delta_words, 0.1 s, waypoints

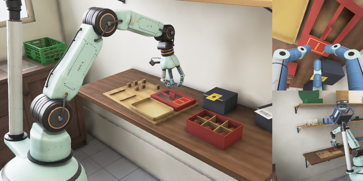R 149 560 1306, 16 99 -5, 82 -11 56, 34, tips 0 -25 146, 22 13 146, -22 12 147. Base. Camera 675, -2 41 91, 100 5 0

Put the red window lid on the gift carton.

R left 2 down 34 away 35 tipnear 5 ccw 2 tipleft 4 open 1t500499500i500500500m501500500 B500500500
